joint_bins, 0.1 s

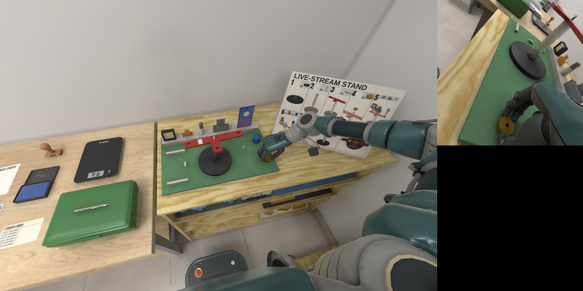R joints 84 71 -118 87 138 -48 -95, 452 -321 27, 1 3 -100, 18 98 3, 22, tips 15 29 124, 24 66 125, 6 66 125, -10 40 63, -21 39 57. Torso joints 802. Base. Head -13 53. Camera 125 -23 634, 58 -13 -80, -22 -97 0

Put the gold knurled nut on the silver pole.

134 132 130 133 122 123 136 19 128 128 128 128 127 128 128 127 128 128 128 127 128 128 128 128 128 128 128 128 128
